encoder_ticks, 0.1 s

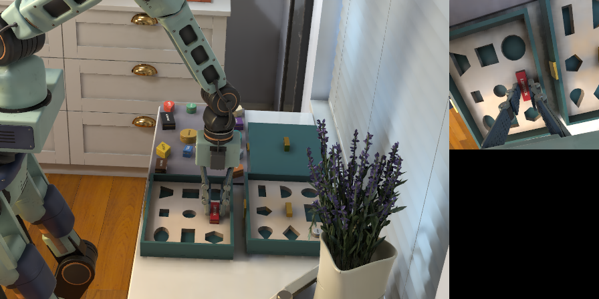R joints 30 49 25 111 -41 29 -66, 479 -69 47, 1 0 -100, 100 1 1, 19. Torso joints 392. Base. Camera 466 -1461 1015, 2 86 -51, 100 1 5
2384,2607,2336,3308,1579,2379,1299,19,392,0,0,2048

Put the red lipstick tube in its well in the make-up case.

2380,2611,2332,3307,1576,2375,1303,14,392,0,0,2048
